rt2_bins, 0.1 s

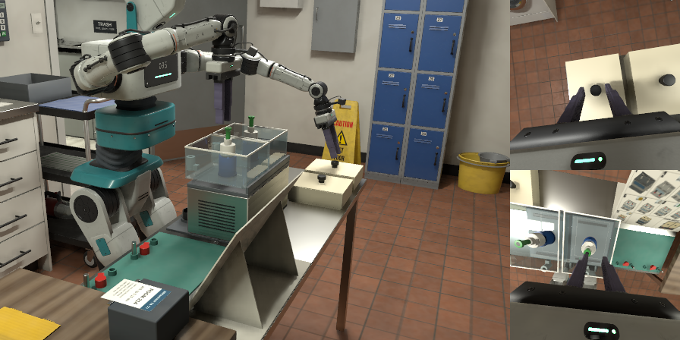R 426 -126 357, 0 0 -100, -2 -100 0, 33. L 635 481 118, 34 -1 -94, -2 -100 0, 50. Base. Camera 1041 -1440 687, -34 88 -32, 93 37 3

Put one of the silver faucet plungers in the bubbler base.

0 123 110 120 128 128 128 199 128 128 128 128 128 128 156 128 128 128
